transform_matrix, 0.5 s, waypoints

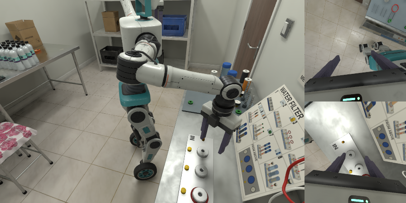R 223 -614 113, -1 -1 -100, 39 -92 0, 77. L 223 298 377, 0 0 -100, 0 -100 0, 128. Base. Camera -80 -976 633, 15 79 -59, 98 -20 -3
right matrix: 0.919 0.395 -0.007 0.223 0.395 -0.919 -0.005 -0.614 -0.009 0.002 -1.000 0.113; gripper: 0.077
left matrix: 1.000 0.001 0.000 0.223 0.001 -1.000 0.001 0.298 0.000 -0.001 -1.000 0.377; gripper: 0.128
base: 0.000 0.000 0.000

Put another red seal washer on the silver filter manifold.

right matrix: 0.926 0.377 -0.002 0.342 0.377 -0.926 0.005 -0.459 0.000 -0.005 -1.000 0.099
left matrix: 1.000 0.001 0.001 0.224 0.001 -1.000 0.000 0.298 0.001 0.000 -1.000 0.377
